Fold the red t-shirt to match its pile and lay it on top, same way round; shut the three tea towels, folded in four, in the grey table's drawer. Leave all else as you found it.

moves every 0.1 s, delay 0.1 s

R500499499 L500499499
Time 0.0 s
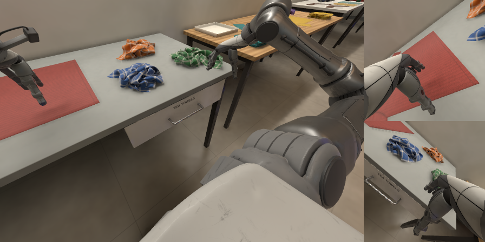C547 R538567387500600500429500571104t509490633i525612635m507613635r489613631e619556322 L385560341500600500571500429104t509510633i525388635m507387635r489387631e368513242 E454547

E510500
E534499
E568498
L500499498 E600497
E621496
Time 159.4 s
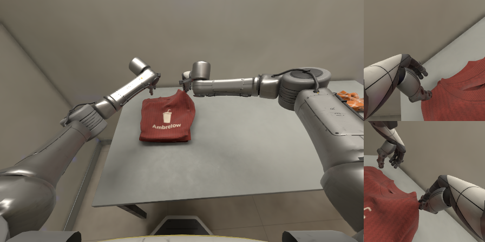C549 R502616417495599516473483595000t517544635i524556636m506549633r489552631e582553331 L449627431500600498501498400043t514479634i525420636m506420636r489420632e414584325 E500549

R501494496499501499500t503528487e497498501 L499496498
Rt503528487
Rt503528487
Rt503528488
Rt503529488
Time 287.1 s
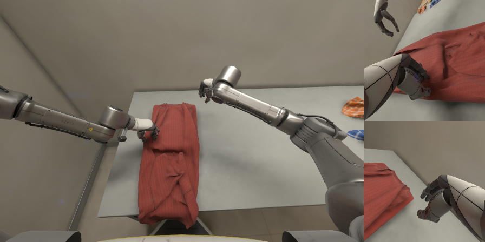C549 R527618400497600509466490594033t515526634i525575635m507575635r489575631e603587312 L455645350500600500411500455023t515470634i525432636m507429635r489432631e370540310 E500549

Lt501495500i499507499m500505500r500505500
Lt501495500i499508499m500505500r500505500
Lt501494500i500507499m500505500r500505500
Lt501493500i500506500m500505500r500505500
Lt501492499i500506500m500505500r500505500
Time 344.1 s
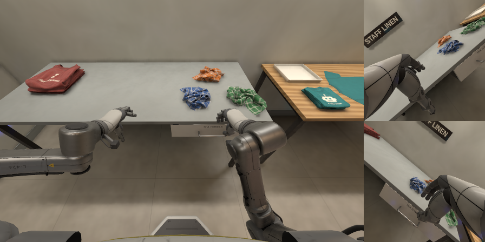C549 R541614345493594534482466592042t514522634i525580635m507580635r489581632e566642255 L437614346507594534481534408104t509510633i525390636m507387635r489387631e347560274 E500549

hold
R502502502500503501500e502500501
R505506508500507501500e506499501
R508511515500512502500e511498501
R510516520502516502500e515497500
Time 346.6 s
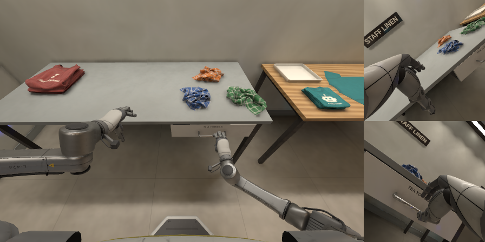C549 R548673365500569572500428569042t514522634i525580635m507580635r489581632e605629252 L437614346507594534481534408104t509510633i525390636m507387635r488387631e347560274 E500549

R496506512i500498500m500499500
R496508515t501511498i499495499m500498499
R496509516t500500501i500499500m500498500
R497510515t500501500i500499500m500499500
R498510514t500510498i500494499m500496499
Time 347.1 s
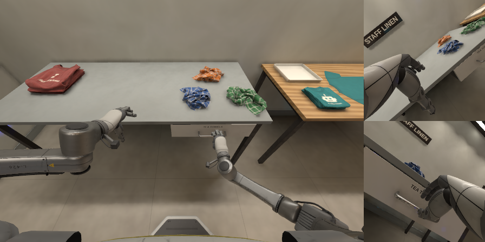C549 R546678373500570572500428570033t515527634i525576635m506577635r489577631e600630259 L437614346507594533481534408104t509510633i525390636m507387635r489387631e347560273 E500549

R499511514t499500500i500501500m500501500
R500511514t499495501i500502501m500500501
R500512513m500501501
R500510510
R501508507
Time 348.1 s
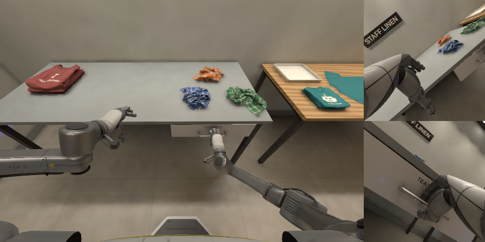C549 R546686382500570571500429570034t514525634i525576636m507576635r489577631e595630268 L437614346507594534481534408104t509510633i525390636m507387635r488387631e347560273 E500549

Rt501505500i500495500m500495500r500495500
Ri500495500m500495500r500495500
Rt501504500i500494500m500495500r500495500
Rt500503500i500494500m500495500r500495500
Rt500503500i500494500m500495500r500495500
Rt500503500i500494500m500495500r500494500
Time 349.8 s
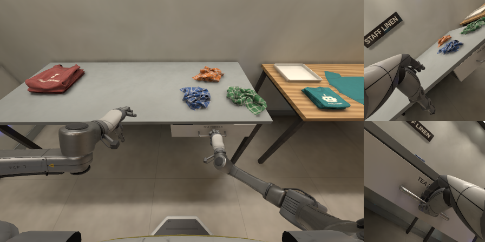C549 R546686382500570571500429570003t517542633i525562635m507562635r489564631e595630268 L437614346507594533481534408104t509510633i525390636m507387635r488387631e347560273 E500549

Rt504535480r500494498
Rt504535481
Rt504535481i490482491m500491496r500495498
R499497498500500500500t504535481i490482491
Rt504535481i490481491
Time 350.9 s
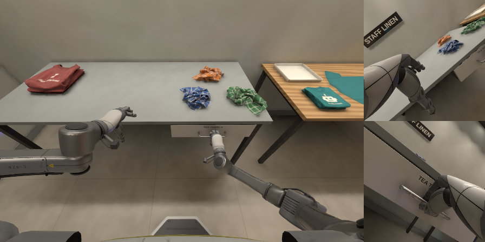C549 R545687382500571571499429571000t518545632i518558634m506559634r489562630e594630268 L437614346507594533481534408104t509510633i525390636m507387635r488387631e347560273 E500549

Rt503533482r500495498
Rt503533482
Rt502533482
Rt502533482
Rt502533482
Rt501533482i502481491
Rt501533482
R500495497t501533482i500482491
R499495495t501532482i495486493
R499494493t501532483i496485493
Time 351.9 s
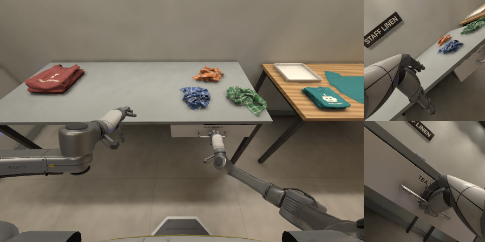C549 R545687381500571571500429571000t518545632i523558634m507558633r488562630e594631267 L437614345507594533481534408104t509510633i525390636m507387635r489387631e347560273 E500549

R500494492t500532483i498483492
R500494492t500532483r500494498
R500494492t500532483
R500494493t500532483i501481491m499494497
R500494493t500532483
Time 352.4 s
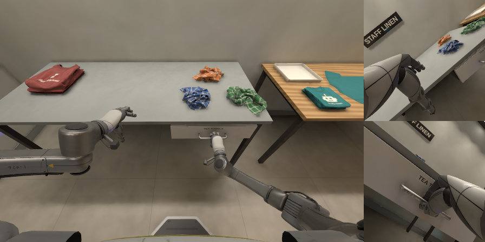C549 R545687378500571571499429571000t518545632i520558634m507558633r488562630e595631264 L437614345507594533481534408104t509510633i525390636m507387635r488387631e347560273 E500549

Rt499532483i500482491
Rt499532483i496485493
Rt499531483i498484492r501494498
R500494498t499532483i500481491m500493497
Rt504534481m500492496r500496499
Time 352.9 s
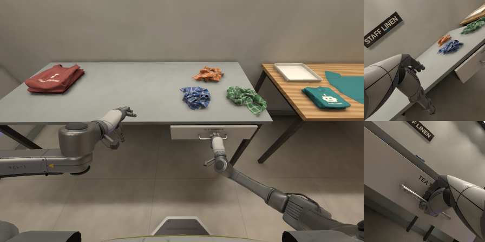C549 R546687377500571571500429571000t518545632i525558634m506558633r489562630e596631264 L437614345507594533481534408104t509510633i525390636m507387635r489387631e347560273 E500549

R499494493t504534481
R499494488t504534481i495482491
R499494481t504534481r500495498
R499494477t504534481
R499494475t504534482
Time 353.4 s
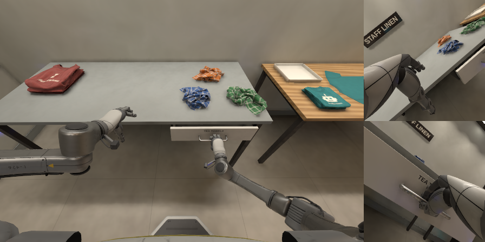C549 R546687372500571571500429571000t518546632i524558634m507557634r488562631e597632258 L437614345507594533481534408104t509510633i525390636m507387635r489387631e347560273 E500549

R499494474t504534482
R499494474t504533482
R499494474t504534481
R499494475t504534481
R499494475t504533481
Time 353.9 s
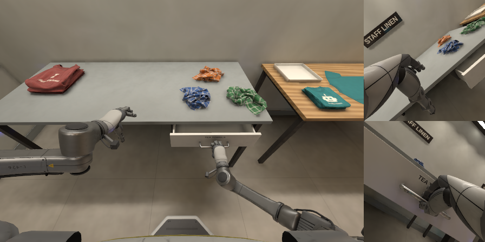C549 R546687360500571571500429571000t518546632i524558634m507557634r488562631e600632251 L437614346507594533481534408104t509510633i525390636m507387635r489387631e347560273 E500549

R499494474t504533481
R499494474t504533481
R499495474t504534481
R499494474t504533481
R499494474t504533481
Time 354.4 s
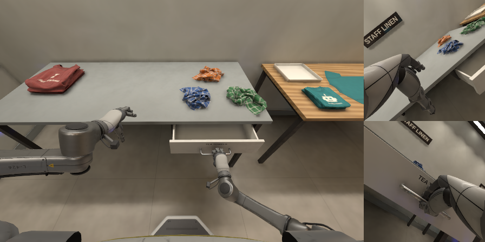C549 R545687347500571571500429571000t518546632i524558634m507557634r488562631e603632240 L437614346507594533481534408104t509510633i525390636m507387635r489387631e347560273 E500549

R499495474t504533481
R499495474t504533481
R499495474t504533481
R499495475t504533481
R498495475t504533481
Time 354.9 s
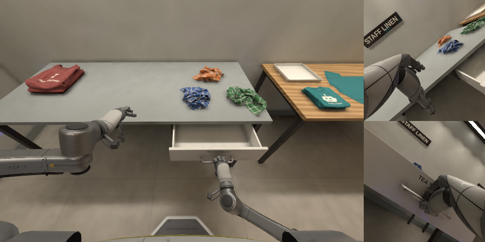C549 R545688334500571571500429571000t518546632i524558634m507557634r488562631e605630231 L437614346507594533481534408104t509510633i525390636m507387635r489387631e347560273 E500549

R498495479t504533482
R499495484t504533482
R499495491t504533481
Rt504533481
Rt504533481
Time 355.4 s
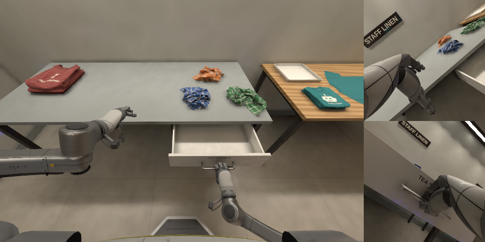C549 R545688327500571571500429571000t518546632i524558634m507557634r488562631e606629227 L437614346507594533481534408104t509510633i525390636m507387635r488387631e347560273 E500549

Rt504533481
Rt504533482
R498495496t504533482
R498495493t504533481
R498494491t504533481
R499494492t504533482
R499495492t504533481
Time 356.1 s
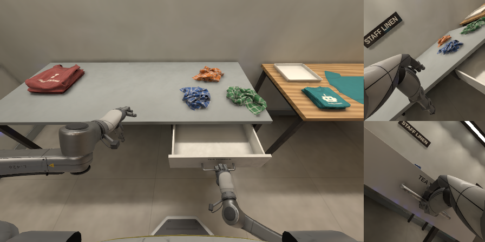C549 R545687325500571571500429571000t518546632i524558634m507557634r488562631e607629226 L437614346507594533481534408104t509510633i525390636m507387635r489387631e347560273 E500549

R498495492t504533481
R498495492t504533481
R498495492t504533481
R498495492t504533481
R498495491t504533481
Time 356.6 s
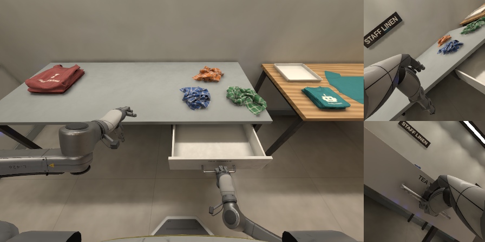C549 R545688322500571571500429571000t518546632i524558634m507557634r488562631e607629224 L437614346507594533481534408104t509510633i525390636m507387635r488387631e347560273 E500549

R498495491t504533481
R498495492t504533482
R498495492t504533482
R498495492t504533481
R498495492t504533481
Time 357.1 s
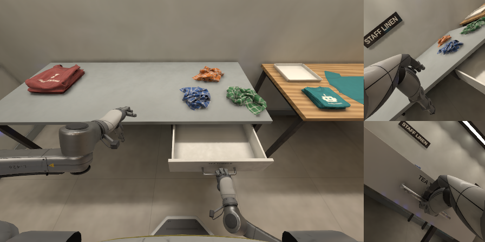C549 R545688319500571571500429571000t518546632i524558634m507557634r488562631e607628222 L437614346507594533481534408104t509510633i525390636m507387635r489387631e347560273 E500549

R498495492t504533481
R498495492t504533482
R498495492t504533482
R498495492t504533481
R498495492t504533481
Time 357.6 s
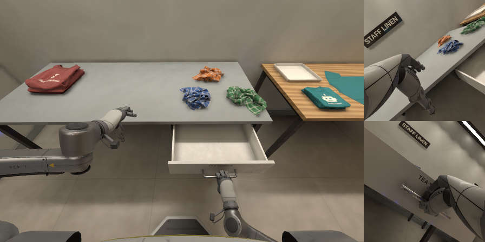C549 R545688316500571571500429571000t518546632i524558634m507557634r488562631e608627220 L437614346507594533481534408104t509510633i525390636m507387635r488387631e347560273 E500549

R498495492t504533481
R498495492t504533481
R498495492t504533481
R498495492t504533481
R498495491t504533481
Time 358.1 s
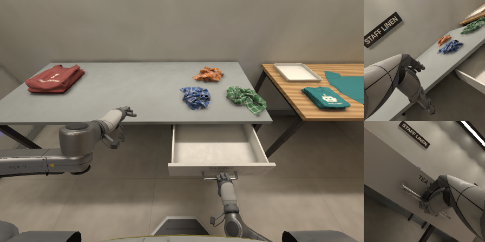C549 R545688313500571571500429571000t518546632i524558634m507557634r488562631e608627218 L437614346507594533481534408104t509510633i525390636m507387635r488387631e347560273 E500549

R498495491t504533482
R498495492t504533482
R498495492t504533481
R498495492t504533481
R498495492t504533481
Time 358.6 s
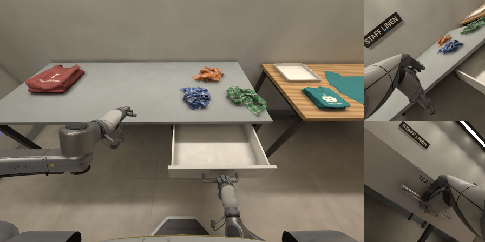C549 R545688309500571571500429571000t518546632i524558634m507557634r488562631e608626216 L437614346507594533481534408104t509510633i525390636m507387635r488387631e347560273 E500549

R498495492t504533481
R498495491t504533481
R498495491t504533481
R498495491t504533481
R498495492t504533481
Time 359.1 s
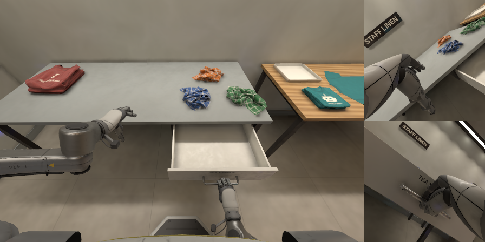C549 R545688306500571571500429571000t518546632i524558634m507557634r488562631e609626214 L437614346507594533481534408104t509510633i525390636m507387635r489387631e347560274 E500549

R498495492t504533482
R498495492t504533481
R498495492t504533481
R498495492t504533481
R498495492t504533481
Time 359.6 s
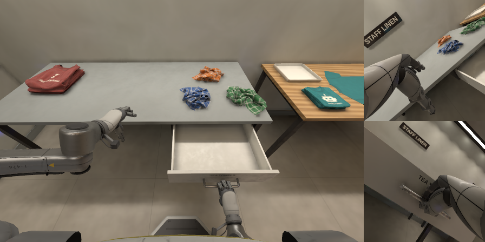C549 R545688304500571571500429571000t518546632i524558634m507557634r488562631e609625213 L437614346507594533481534408104t509510633i525390636m507387635r489387631e347560274 E500549

R498495491t504533481
R498495491t504533481
R498495492t504533481
R498495493t504533481
R498495494t504533481
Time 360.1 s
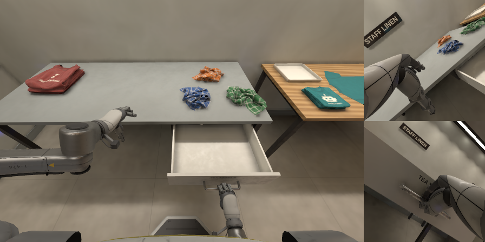C549 R545688300500571571500429571000t518546632i524558634m507557634r488562631e609624211 L437614346507594533481534408104t509510633i525390636m507387635r489387631e347560274 E500549

Rt504533481
Rt504533481
Rt504533481
Rt504533481
Rt504533481
Rt504533481 B502501500
Rt504533481 B503502500
Rt504533481 B505502500
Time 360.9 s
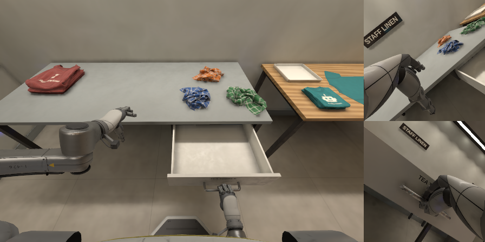C549 R545688300500571571500429571000t518546632i524558634m507557633r488562631e609624211 L437614346507594534481534408104t509510633i525390636m507387635r489387631e346560274 E500549

Rt504533481 B506502500
Rt504534481m499494497 B507503500
Rt504534481 B508503500
Rt504534481 B509504500
Rt504534481 B509504501
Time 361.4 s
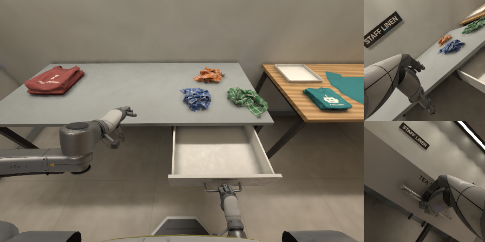C549 R546688299500571571500429571000t518546632i524556633m506555633r488560630e609624210 L437614346507594534481534408104t509510633i525390636m507387635r488387631e346560274 E500549

Rt504534481i497483492m500494497 B509504501
Rt504534481 B510504500
Rt504535481 B510504499
Rt504535481i494486493 B509504500
Rt505536480 B509504500
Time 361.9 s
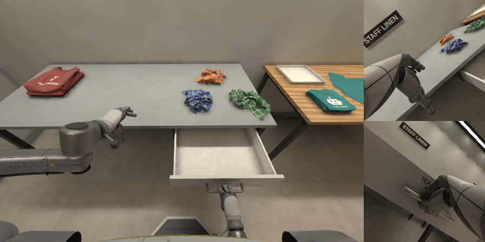C549 R546688299500570571500429570000t518546632i526553633m506552631r488557629e609624210 L437614346507594533481534408104t509510633i525390636m507387635r489387631e346560274 E500549

Rt505536480i495485492 B509504500
Rt505536480i497483491 B508504500
Rt505536480 B507503500
Rt505536480 B506503500
Rt505536480 B505502500
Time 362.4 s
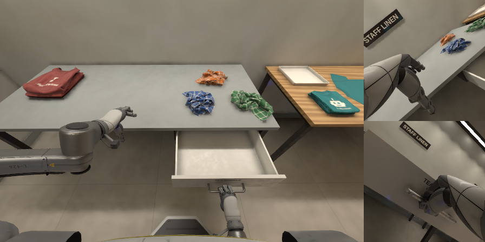C549 R546688299500570571500429570000t518545633i524554633m506552631r488557629e609624211 L437614346507594533481534408104t509510633i525390636m507387635r489387631e346560274 E500549

Rt505536480 B504502500
Rt505536480 B503501500
Rt505536480
Rt505536480 B501500500
Rt505536480 B502501500
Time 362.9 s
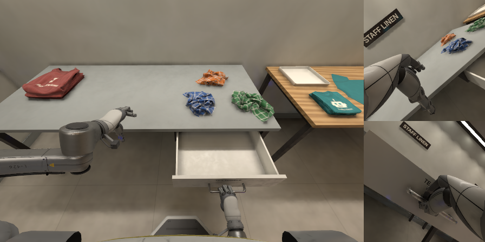C549 R546688299500570571500429570000t518545633i524554633m506552631r488557629e609624211 L437614346507594533481534408104t509510633i525390636m507387635r488387631e346560274 E500549

Rt505536480 B503501500
Rt505536480 B504502500
Rt505536480 B505502500
Rt505536480 B507503500
Rt505536480 B508503500
